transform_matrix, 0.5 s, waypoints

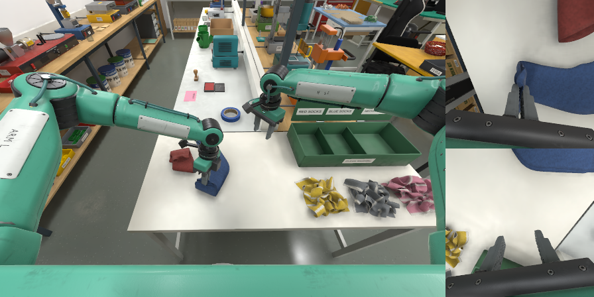R 619 -155 176, 0 0 -100, 77 64 0, 50. L 467 64 68, -24 13 -96, 86 -42 -28, 4. Base. Head 0 49. Camera 134 -1 632, 66 0 -75, 0 -100 0
right matrix: -0.641 0.768 0.002 0.619 0.768 0.641 0.002 -0.155 0.000 0.002 -1.000 0.176; gripper: 0.050
left matrix: 0.442 0.863 -0.245 0.467 0.897 -0.423 0.130 0.064 0.009 -0.277 -0.961 0.068; gripper: 0.004
base: 0.000 0.000 0.000
head: -0.001 0.849

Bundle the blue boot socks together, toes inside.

right matrix: -0.641 0.768 0.001 0.619 0.768 0.641 0.002 -0.155 0.001 0.002 -1.000 0.176
left matrix: 0.443 0.817 -0.369 0.503 0.897 -0.398 0.194 0.046 0.011 -0.417 -0.909 0.055; gripper: 0.006
